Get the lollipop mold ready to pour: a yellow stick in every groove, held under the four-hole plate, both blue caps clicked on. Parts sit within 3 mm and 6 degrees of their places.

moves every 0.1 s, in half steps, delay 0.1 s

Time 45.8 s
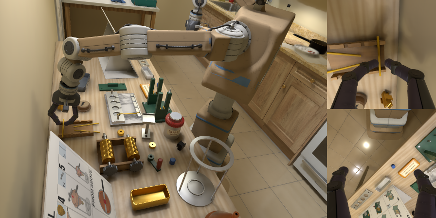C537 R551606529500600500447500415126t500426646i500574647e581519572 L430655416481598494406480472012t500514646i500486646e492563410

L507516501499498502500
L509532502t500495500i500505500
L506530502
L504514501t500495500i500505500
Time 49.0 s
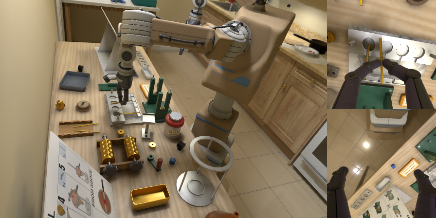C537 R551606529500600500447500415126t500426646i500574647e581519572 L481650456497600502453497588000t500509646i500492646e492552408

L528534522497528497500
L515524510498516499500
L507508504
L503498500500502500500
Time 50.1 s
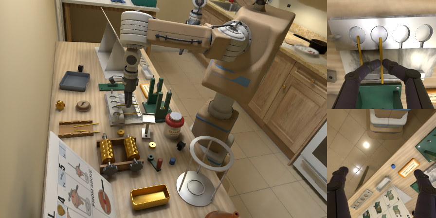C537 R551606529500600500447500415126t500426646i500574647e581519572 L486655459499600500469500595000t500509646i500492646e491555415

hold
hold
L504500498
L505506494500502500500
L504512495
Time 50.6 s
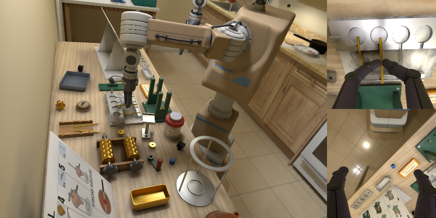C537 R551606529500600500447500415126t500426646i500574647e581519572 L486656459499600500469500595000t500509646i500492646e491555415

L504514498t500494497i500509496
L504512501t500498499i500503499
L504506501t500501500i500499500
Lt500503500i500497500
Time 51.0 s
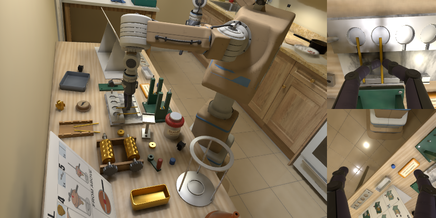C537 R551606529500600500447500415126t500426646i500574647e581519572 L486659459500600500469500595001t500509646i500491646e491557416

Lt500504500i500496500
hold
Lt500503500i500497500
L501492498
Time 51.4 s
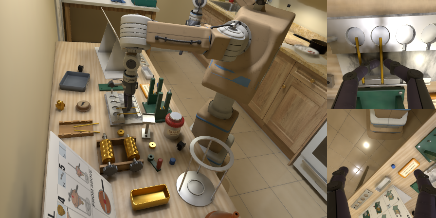C537 R551606529500600500447500415126t500426646i500574647e581519572 L486659459499600500469500595009t500513646i500488646e491557415

L498470496
L489446488500498500500i500499500
L465442464500494500500
L442456439500492500500e514470454
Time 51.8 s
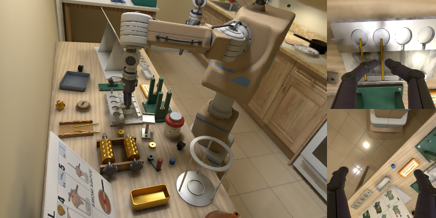C537 R551606529500600500447500415126t500426646i500574647e581519572 L484653457499600500469499595012t500515646i500486646e492553410

L427474423500492500500e514484459
L421490421500492500500e512502462
L419502419498490499500e506520471
L424514423500490500500
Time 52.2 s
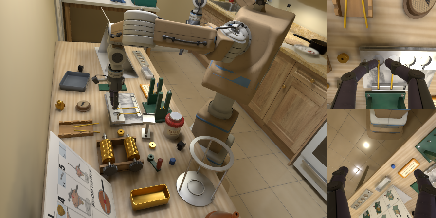C537 R551606529500600500447500415126t500426646i500574647e581519572 L468649441500600501463499593012t500515646i500486646e495552402

L446532443499492502500
L469542465
L488532487
hold
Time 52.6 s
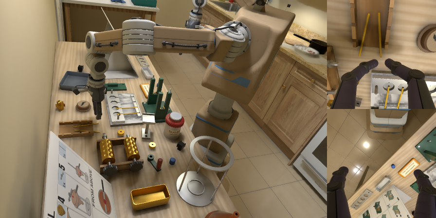C537 R551606529500600500447500415126t500426646i500574647e581519572 L458655431501600500459500591012t500515646i500486646e494556402

hold
hold
L504496501
L504500501
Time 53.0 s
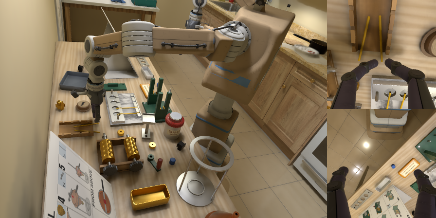C537 R551606529500600500447500415126t500426646i500574647e581519572 L457657431500600500459500591012t500515646i500486646e494557402

L504520501500498500500
L504538501t500496500i500504500
L504534501
L504516501t500496500i500504500
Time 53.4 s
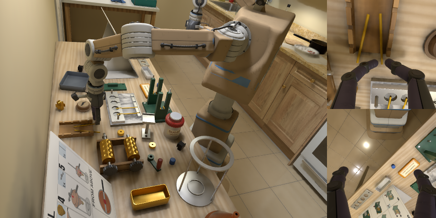C537 R551606529500600500447500415126t500426646i500574647e581519572 L457662431500600500458500591009t500513646i500487646e494560404

Lt500496500i500505500
Lt500496500
Lt500496500i500504500
L503500500t500499499i500502499
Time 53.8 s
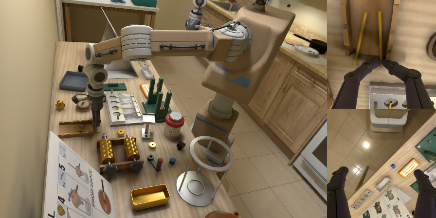C537 R551606529500600500447500415126t500426646i500574647e581519572 L457663431500600500458500591002t500509646i500491647e494561404

L504500501t500496498i500507497
L512498505t500493496i500512494
L519496509i500512494
L522496508t500496498i500507497
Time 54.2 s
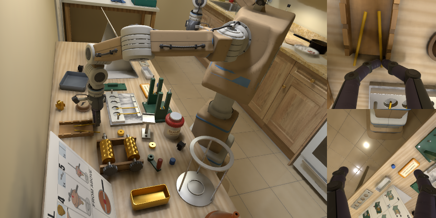C537 R551606529500600500447500415126t500426646i500574647e581519572 L458663431500600500458500591000t500508645i500493646e494561404

L520496507t500497499i500504498
L515496505t500499500i500501500
Lt500501500i500499500
L504496501t500503500i500497500
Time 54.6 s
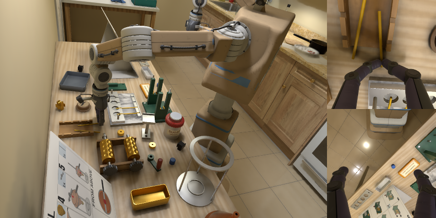C537 R551606529500600500447500415126t500426646i500574647e581519572 L461663433500600500458500591000t500509646i500492646e494560403

Lt500504500i500496500
hold
hold
hold
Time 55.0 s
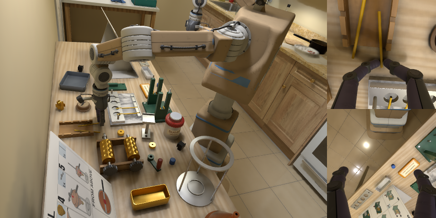C537 R551606529500600500447500415126t500426646i500574647e581519572 L461663433500600500458500591007t500512645i500489646e494560403

Lt500501500i500499500
Lt500502500i500498500
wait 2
Li500499501
L501496498
L490496494
L478496489500498500500t500496500i500505500
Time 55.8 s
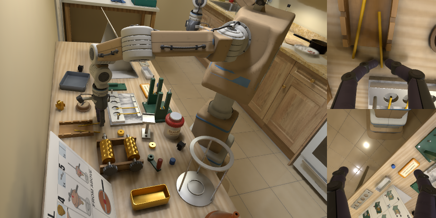C537 R551606529500600500447500415126t500426646i500574647e581519572 L461663432500600500458500591012t500514646i500486647e494560403

L481498491
Li500505500
L503498500t500496500i500505500
Lt500496500
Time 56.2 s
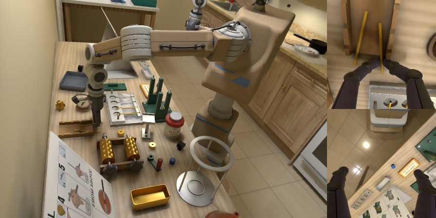C537 R551606529500600500447500415126t500426646i500574647e581519572 L458663431500600500457500590003t500510646i500491647e494561404

Lt500496500i500505500
Lt500499499i500504498
Lt500496498i500508496
L503492503
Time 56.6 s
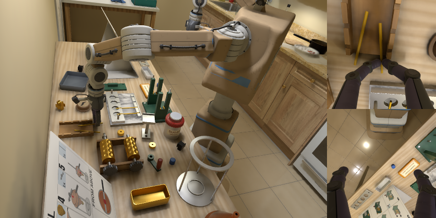C537 R551606529500600500447500415126t500426646i500574647e581519572 L458663431500600500457500590000t500509646i500492646e494561404

L503482500t500494498i500508497
L503472500
L504468501
L504476501i500508497
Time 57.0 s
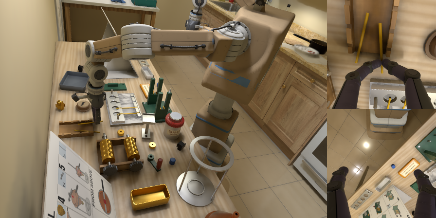C537 R551606529500600500447500415126t500426646i500574647e581519572 L458659431500600500457500590000t500508646i500493646e494559403

hold
hold
hold
L506472505t500496498i500507497
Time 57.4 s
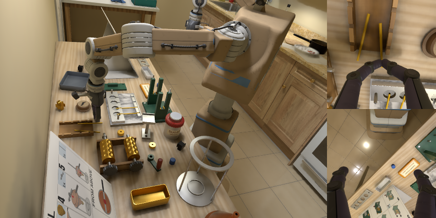C537 R551606529500600500447500415126t500426646i500574647e581519572 L458658431500600500457500590000t500507645i500495646e494558403

L514448515499502502500t500495498i500509496
L533444542499504502500t500493497i500511495
L554460566498506499500i500512495
L565476583500508497500e488482535
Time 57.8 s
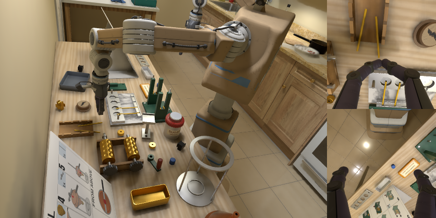C537 R551606529500600500447500415126t500426646i500574647e581519572 L462650436499600500459500591000t500507645i500495646e495554401

L569490589500508497500
L570496590500508500500t500498499i500504498
L570500587500508500500i500503498
L570500587501508498500t500498499
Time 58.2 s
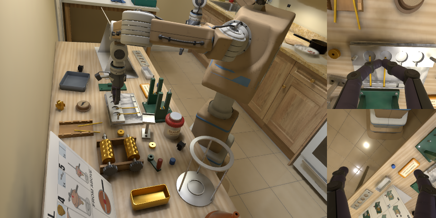C537 R551606530500600500447500415126t500426646i500574647e581519572 L475648454499600499464500593000t500508646i500495646e492552409

L568506583500506497500t500498499
L553520564501506498500i500503499
L537532543
L517524520
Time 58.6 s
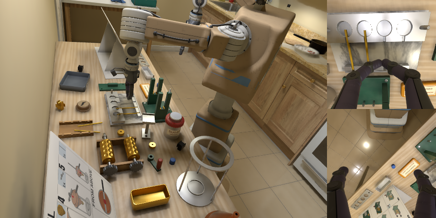C537 R551606530500600500447500415126t500426646i500574647e581519571 L488653470500600499468501595000t500508646i500494646e490556424

hold
hold
hold
L504476501
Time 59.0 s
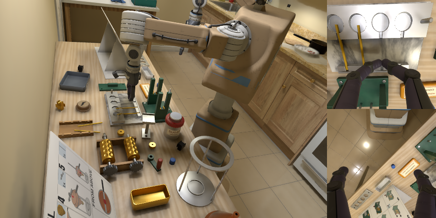C537 R551606529500600500447500415126t500426646i500574647e581519571 L488654470500600500468500595000t500508646i500494646e490557425

L500460497
L483464474
L468480451
L474492459
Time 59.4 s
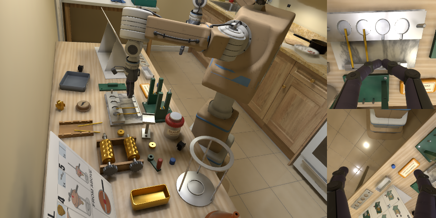C537 R551606529500600500447500415126t500426646i500574647e581519571 L484648466500600500468500595000t500508646i500494646e490553419

L490496484
hold
hold
hold
